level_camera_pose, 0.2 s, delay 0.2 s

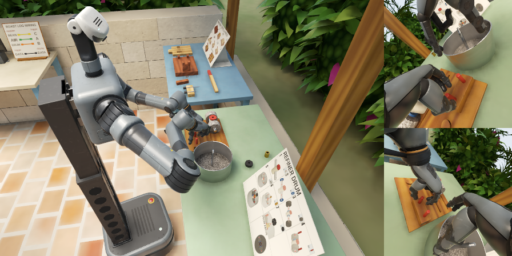R 16 861 875, 0 100 1, 75 0 66, 94, tips 17 -8 123, 29 102 125, 6 102 125, -13 40 67. L 0 933 988, -1 100 0, -92 0 38, 31, tips 17 -24 123, 26 -72 124, 6 -70 124, -13 -40 66. Base. Camera 1011, -1 67 74, 100 2 0
R504715469500600501575500566094t500500500i500500500m500500500r500500500 L500733497499600500408500538031t500500500i500500500m500500500r500500500 B500500500

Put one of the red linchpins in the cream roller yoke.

R504715469500600501575500566060t500518501i498482500m500482500r500500499 L500733497499600500408500538019t500495500i500508500m500507500r500500501
